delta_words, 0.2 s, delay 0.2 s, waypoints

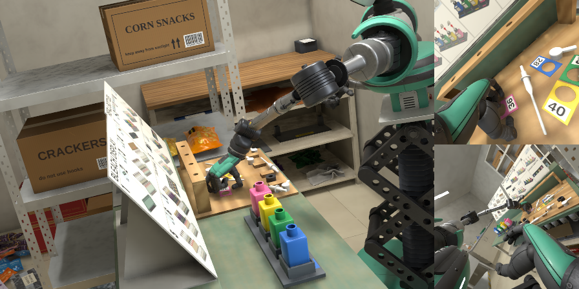R 344 524 1707, 28 1 -96, -96 1 -28, 51, tips 15 14 124, 24 80 126, 6 80 125, -10 40 66, -21 39 60. L -97 703 1471, 0 100 -1, 99 0 13, 29, tips 16 -16 107, 16 -78 107, 6 -44 74, -10 -40 66, -21 -39 59. Base. Camera 707, -6 34 94, 99 17 0

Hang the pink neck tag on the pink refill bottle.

R up 1 away 1 tipaway 0 close 1t500500500i500500500m500500500r500500500l500500500 L down 2 tipaway 0 close 8t501494499i501505500m500500500r500500501l500501499 B500500500
